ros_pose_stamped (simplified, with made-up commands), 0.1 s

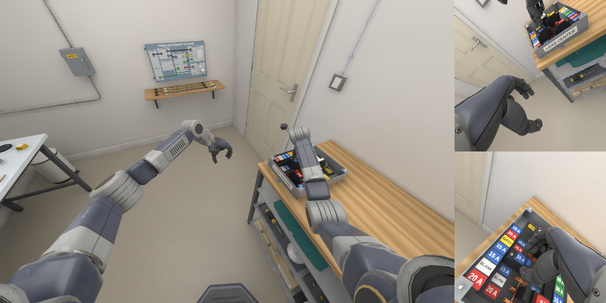R 665 -405 105, 7 3 -100, 44 -90 0, 37, tips 15 21 124, 24 73 125, 7 72 125, -10 40 66, -21 39 60. L 641 -6 138, 0 0 -100, -48 88 0, 53, tips 15 -13 124, 24 -80 125, 7 -81 126, -10 -41 66, -21 -39 59. Base. Head -3 43. Camera 119 -5 672, 73 -4 -68, -5 -100 0
right_pose: {position: {x: 0.6648, y: -0.4049, z: 0.1045}, orientation: {x: -0.973, y: -0.226, z: -0.039, w: 0.007}}
right_gripper: {position: 0.0367}
right_thumb: {thumb_x: 0.0153, thumb_y: 0.0208, thumb_z: 0.1239}
right_index: {index_x: 0.0239, index_y: 0.0727, index_z: 0.1251}
right_middle: {middle_x: 0.0065, middle_y: 0.0722, middle_z: 0.1251}
right_ring: {ring_x: -0.0100, ring_y: 0.0404, ring_z: 0.0658}
right_little: {little_x: -0.0211, little_y: 0.0389, little_z: 0.0599}
left_pose: {position: {x: 0.6406, y: -0.0056, z: 0.1377}, orientation: {x: -0.249, y: 0.968, z: 0.001, w: 0.001}}
left_gripper: {position: 0.0527}
left_thumb: {thumb_x: 0.0152, thumb_y: -0.0127, thumb_z: 0.1244}
left_index: {index_x: 0.0238, index_y: -0.0804, index_z: 0.1253}
left_middle: {middle_x: 0.0065, middle_y: -0.0806, middle_z: 0.1257}
left_ring: {ring_x: -0.0098, ring_y: -0.0407, ring_z: 0.0659}
left_little: {little_x: -0.0211, little_y: -0.0389, little_z: 0.0594}
base: {forward: 0.0000, left: 0.0000, turn_left: 0.000}
head: {pan: -0.051, tilt: 0.749}

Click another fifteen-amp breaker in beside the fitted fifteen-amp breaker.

right_pose: {position: {x: 0.6716, y: -0.4002, z: 0.1335}, orientation: {x: -0.951, y: -0.310, z: -0.012, w: 0.000}}
right_gripper: {position: 0.0365}
right_thumb: {thumb_x: 0.0155, thumb_y: 0.0206, thumb_z: 0.1239}
right_index: {index_x: 0.0240, index_y: 0.0730, index_z: 0.1251}
right_middle: {middle_x: 0.0065, middle_y: 0.0722, middle_z: 0.1252}
right_ring: {ring_x: -0.0100, ring_y: 0.0405, ring_z: 0.0659}
right_little: {little_x: -0.0208, little_y: 0.0386, little_z: 0.0601}
left_pose: {position: {x: 0.6404, y: -0.0056, z: 0.1378}, orientation: {x: -0.249, y: 0.968, z: 0.000, w: 0.001}}
left_gripper: {position: 0.0533}
left_thumb: {thumb_x: 0.0149, thumb_y: -0.0122, thumb_z: 0.1244}
left_index: {index_x: 0.0237, index_y: -0.0802, index_z: 0.1253}
left_ring: {ring_x: -0.0099, ring_y: -0.0408, ring_z: 0.0653}
left_little: {little_x: -0.0208, little_y: -0.0389, little_z: 0.0594}
